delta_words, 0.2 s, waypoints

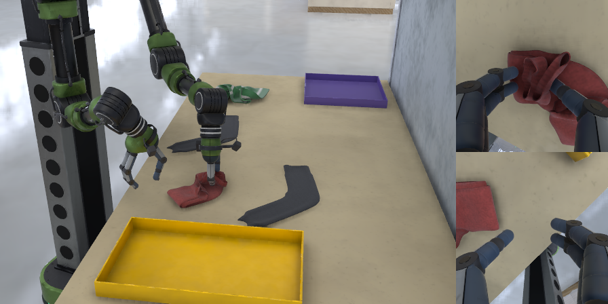R -226 682 1265, 0 100 1, -84 0 -55, 50, tips 0 -34 146, 12 33 146, -12 33 147. L -44 734 1389, 2 94 34, -4 34 -94, 38, tips 0 29 145, 12 -26 147, -12 -26 146. Base. Camera 1571, 0 43 90, 100 0 0

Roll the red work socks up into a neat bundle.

R right 0 open 1t500500500i500500500m500500500 L right 0 close 2t500498500i500499500m500500500 B500500500
